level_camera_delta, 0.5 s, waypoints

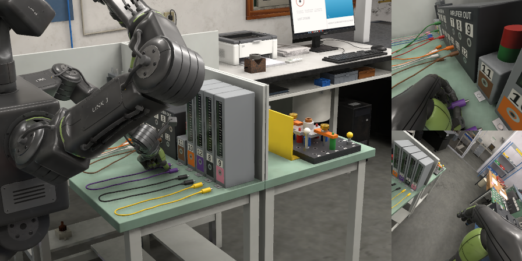R -87 270 1193, 0 100 0, 85 0 53, 96, tips 15 -12 123, 21 106 124, 4 106 125, -13 107 122, -28 104 102. L -117 713 1779, 43 87 25, 47 2 -88, 1, tips 18 -35 105, 18 -58 107, 7 -43 72, -10 -40 64, -22 -40 57. Base. Camera 710, -1 31 95, 100 3 0

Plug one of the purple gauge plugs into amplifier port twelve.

R500500500500500500500 L496481501500500500499t501493497i501507497m500500494r500500494l501500496 B500500500
